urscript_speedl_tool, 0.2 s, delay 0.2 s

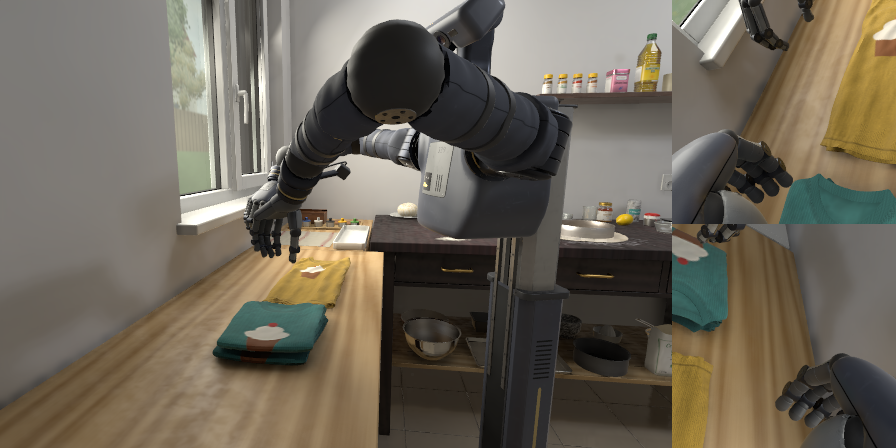R -185 195 1028, 0 100 0, -57 0 -82, 47, tips 15 16 125, 21 78 125, 4 78 125, -13 79 121, -27 81 110. L -108 193 761, 0 100 0, 65 0 -76, 48, tips 15 -15 124, 21 -78 125, 4 -78 125, -12 -79 122, -28 -81 109. Base. Camera 1206, 0 17 99, 100 0 0

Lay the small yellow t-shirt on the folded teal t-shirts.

speedl(in_tool([-0.002, -0.052, 0.020, 0.00, -0.01, -0.29]), a=5) # right
rq_move(130) # right
set_thumb([0.000, 0.000, 0.000]) # right
set_index([0.000, 0.000, 0.000]) # right
set_middle([0.000, 0.000, 0.000]) # right
set_ring([0.000, 0.000, 0.000]) # right
set_little([0.000, 0.000, 0.000]) # right
speedl(in_tool([0.145, -0.095, 0.006, 0.00, -0.01, 0.44]), a=5) # left
rq_move(127) # left
set_thumb([0.000, 0.000, 0.000]) # left
set_index([0.000, 0.000, 0.000]) # left
set_middle([0.000, 0.000, 0.000]) # left
set_ring([0.000, 0.000, 0.000]) # left
set_little([0.000, 0.000, 0.000]) # left
set_base([0.000, 0.000, 0.00])
